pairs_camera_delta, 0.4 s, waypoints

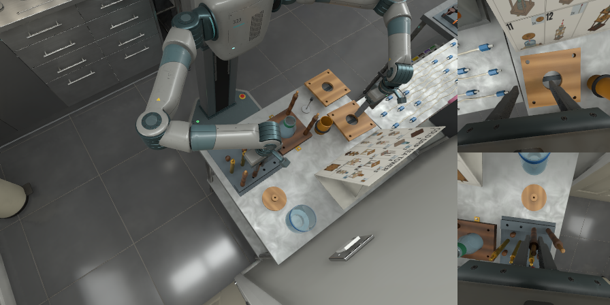R 115 50 992, -1 39 92, -83 51 -23, 21. L 653 -203 1218, -2 39 92, -87 45 -21, 83. Base. Camera 1901, 2 -39 -92

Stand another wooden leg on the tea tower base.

R: position x=+114 y=-117 z=+17 rotation rx=-0.2 ry=-0.4 rz=+0.1 grip=-9 | L: position x=+1 y=+0 z=+0 rotation rx=+0.0 ry=+0.0 rz=+0.0 | base forward=+0 left=+0 turn_left=+0.0
